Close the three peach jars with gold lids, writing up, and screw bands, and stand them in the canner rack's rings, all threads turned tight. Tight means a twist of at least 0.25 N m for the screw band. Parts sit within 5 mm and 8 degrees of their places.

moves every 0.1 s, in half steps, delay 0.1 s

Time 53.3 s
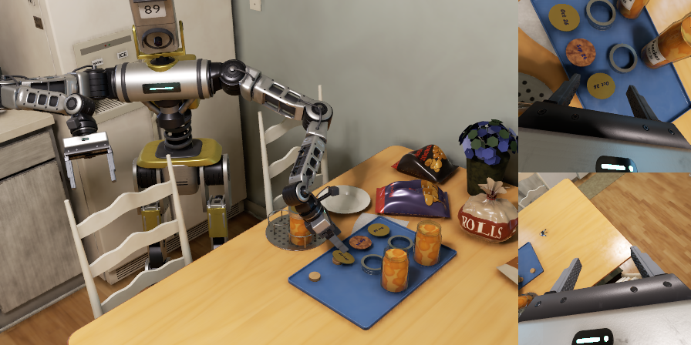C530 R384694580519571432404500473089e310657652 L546772608559581502510495401085e534698671

hold
hold
hold
hold
L504508501
L510516503
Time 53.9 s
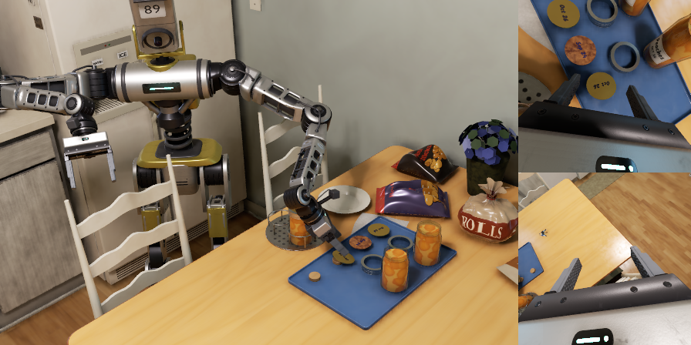C530 R384694580519571432404500473089e310657652 L546773608559581502511495401085e534699670

L512526502
L511532499
L508534501
L504530501
L500522500
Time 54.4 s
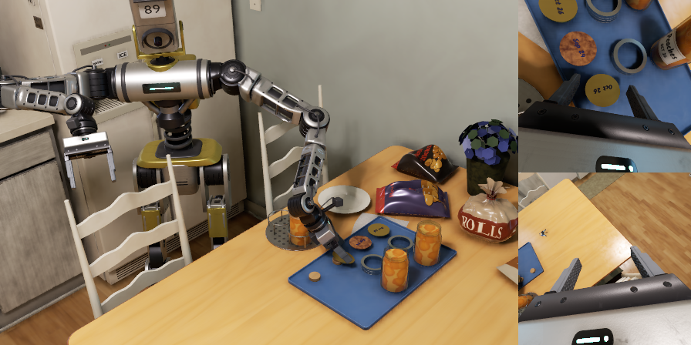C530 R384694580519571432404500473089e310657652 L549781609559581502511495401085e532702669

L500514500
hold
L500502500
L498500499500500500480
hold
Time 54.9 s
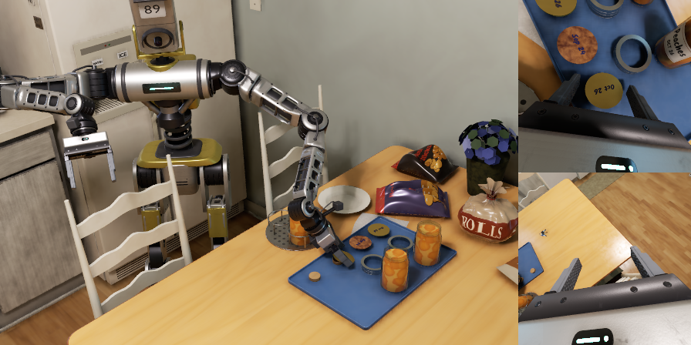C530 R384694580519571432404500473089e310657652 L549784609559581502511495401085e531703669

hold
hold
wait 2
L503476499
L505450497500502500500
L513424487501510496500
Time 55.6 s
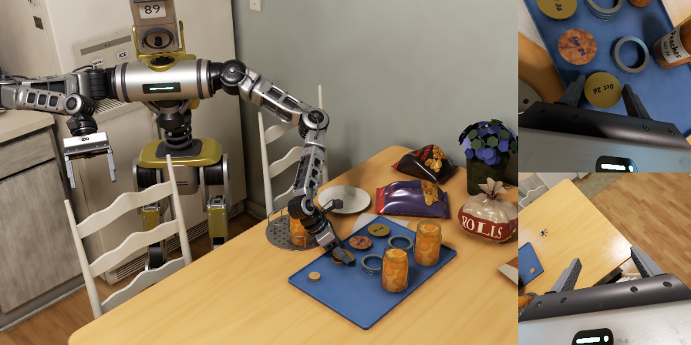C530 R384694580519571432404500473089e310657652 L549780608559581502510495401067e531703669

L522410478501518492500
L534406467498526487500
L546412456499534483500
L557432443499542477500
L562452434498548474500
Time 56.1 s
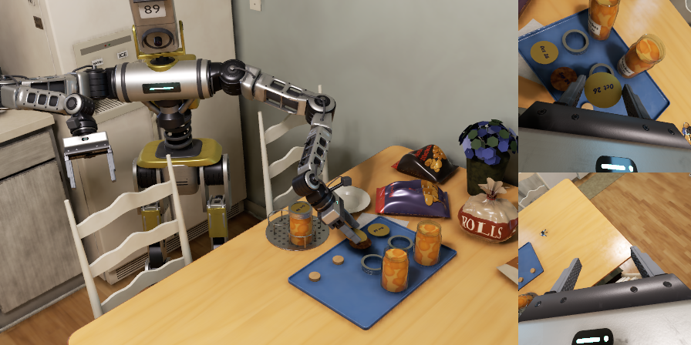C530 R384694580519571432404500473089e310657652 L558757600566574487486495401067e537693673

L559472435498548474500
L554484444497544478500
L539494458499534483500
L526498473499524489500
L511502485
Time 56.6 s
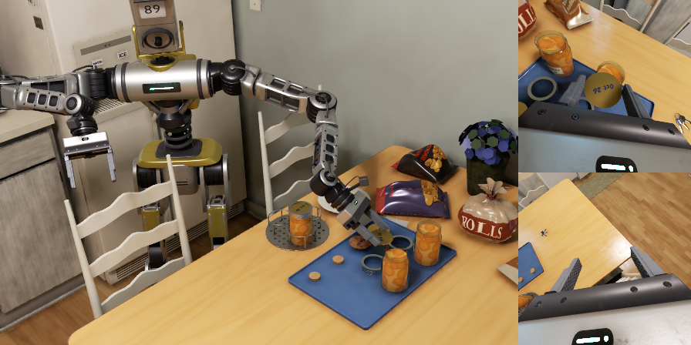C530 R384694580519571432404500473089e310657652 L571751585570560460450500413067e538691674

L505502497499504497500
L498502499
hold
hold
L510502489
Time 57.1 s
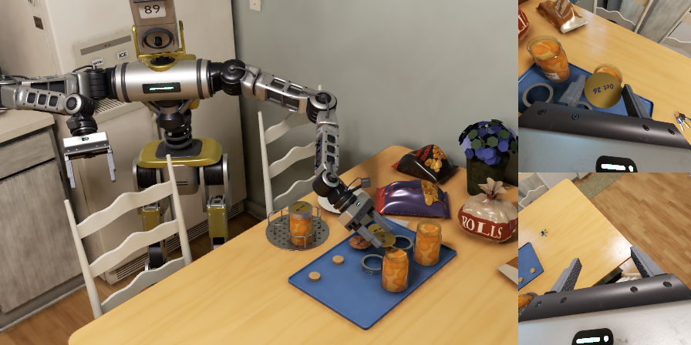C530 R384694580519571432404500473089e310657652 L572751584569558457447500415067e538691674

L521504480
L528506471
L529510470
L523512476
L515512486
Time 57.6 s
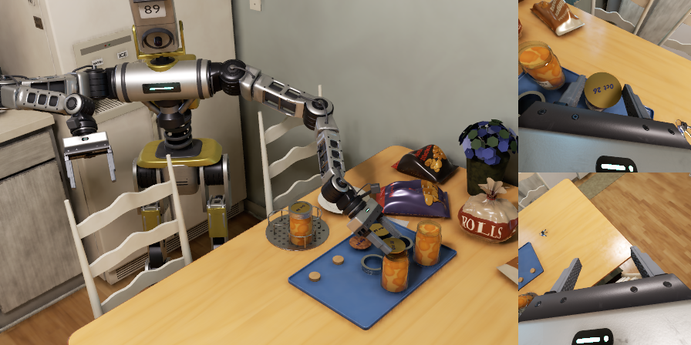C530 R384694580519571432404500473089e310657652 L579753578569558457447500415067e535694669

L508512494
L503510499
L500506500
hold
hold
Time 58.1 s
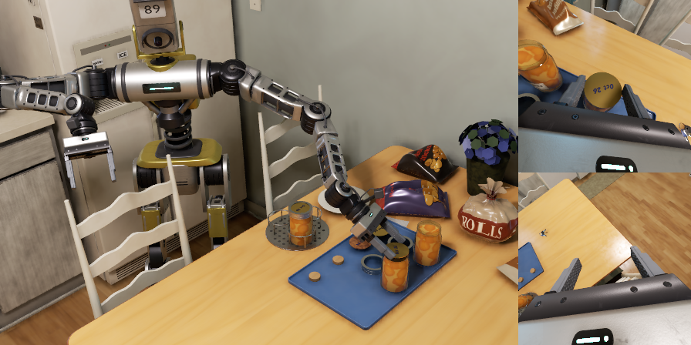C530 R384694580519571432404500473089e310657652 L580756577569558457447500415067e533696666

hold
L500500500500500500510
hold
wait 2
L497490501
L494472506
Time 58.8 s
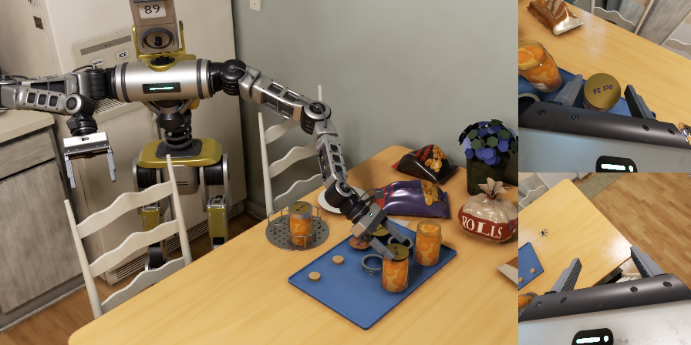C530 R384694580519571432404500473089e310657652 L580756577569558457447500415077e533696666

L486466523503508503506
L474476548506522506500
L467500567510532509505
L466530573509536511500
L471556564510532509500
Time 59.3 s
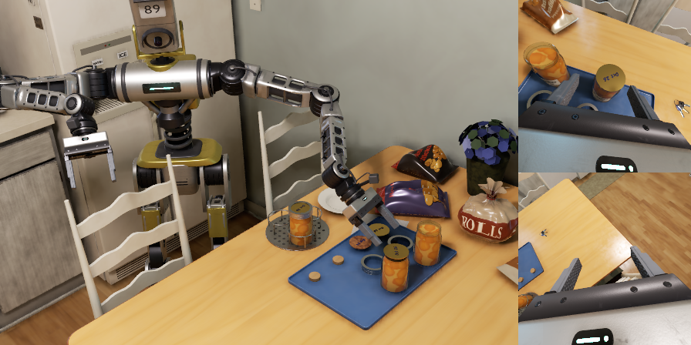C530 R384694580519571432404500473089e311657652 L574751588558564449433501426088e541688679

L477576551508526507500
L482580536506518506500
L486574529504514506500
L489560520503510503500
L493544515501506503500
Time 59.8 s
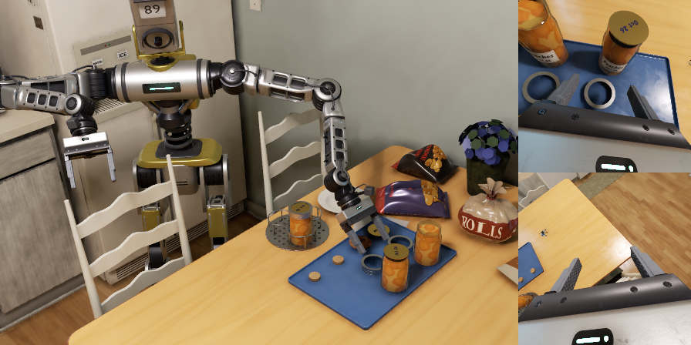C530 R384694580519571432404500473089e310657652 L568770599543570443420501440088e543687687

L496524507
L499508504
hold
hold
hold
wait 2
